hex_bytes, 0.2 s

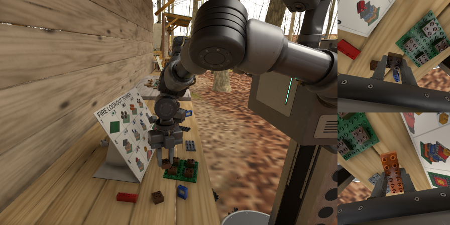R 19 389 779, 0 100 0, -90 0 44, 31. L -9 387 558, 0 100 0, 93 0 36, 31. Base. Camera 1237, 0 34 94, 100 -1 0

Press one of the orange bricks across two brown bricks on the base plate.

7F97FE801800800800FED800800800800800800FEE80080083B
